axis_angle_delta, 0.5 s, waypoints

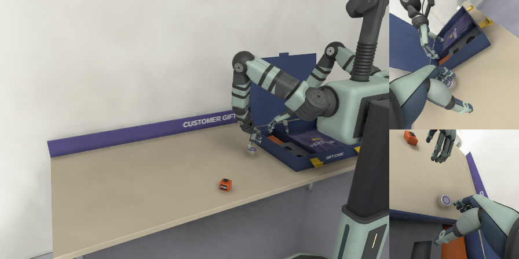R 468 -2 151, -1 1 -100, 57 82 0, 80, tips 12 -7 104, 18 86 105, 3 85 105, -11 85 102. L 394 213 148, -1 0 -100, -40 92 0, 72, tips 12 3 105, 18 -82 105, 3 -81 105, -11 -82 102. Base. Camera -697 1034 813, 84 -38 -40, -41 -91 -1

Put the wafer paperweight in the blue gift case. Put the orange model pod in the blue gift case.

right position: 6.1 9.2 -4.1; rotation: 0.00 -0.02 -1.00 16.4; gripper: 8.0; thumb: 0.0 0.0 0.0; index: 0.0 0.0 0.0; middle: 0.0 0.0 0.0; ring: 0.0 0.0 0.0
left position: -6.6 16.2 -3.8; rotation: 0.01 0.02 1.00 14.2; gripper: 7.1; thumb: 0.0 0.0 0.0; index: 0.0 0.1 0.0; middle: 0.0 0.0 0.0; ring: 0.0 0.0 0.0
